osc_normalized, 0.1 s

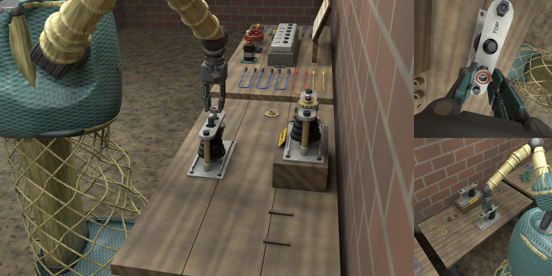R 554 -131 191, -2 1 -100, -99 15 2, 32. Base. Camera 663 -1577 784, -8 89 -44, 100 8 -3

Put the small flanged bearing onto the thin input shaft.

[0.002, -0.003, -0.014, 0.000, 0.000, 0.000, 0.66, 0.000, 0.000, 0.000]
